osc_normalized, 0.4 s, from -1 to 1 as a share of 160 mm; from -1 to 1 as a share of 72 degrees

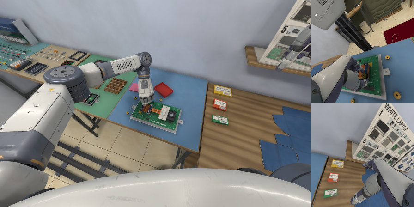R 411 -450 366, 0 0 -100, 62 -79 0, 96, tips 15 -12 123, 21 106 124, 4 106 125, -13 107 122, -28 104 102. L 515 22 60, -1 -1 -100, 100 3 -1, 10, tips 15 -28 124, 15 -64 125, 7 -43 74, -10 -40 66, -21 -39 60. Base. Head -5 54. Camera 123 -7 575, 59 -5 -81, -9 -100 0

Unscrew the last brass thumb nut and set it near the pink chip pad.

[0.000, 0.000, 0.000, 0.000, 0.000, 0.000, -1.00, 0.000, 0.000, 0.000, 0.000, 0.000, 0.000, 0.000, 0.000, 0.000, 0.000, 0.000, 0.000, 0.000, 0.000, 0.000, 0.003, -0.001, 0.004, -0.002, 0.000, -0.647, 0.87, -0.001, -0.026, 0.000, 0.001, 0.013, 0.000, 0.000, 0.000, 0.000, 0.000, 0.000, 0.000, 0.000, 0.000, 0.000, 0.000, 0.000, 0.000, 0.000, 0.000]
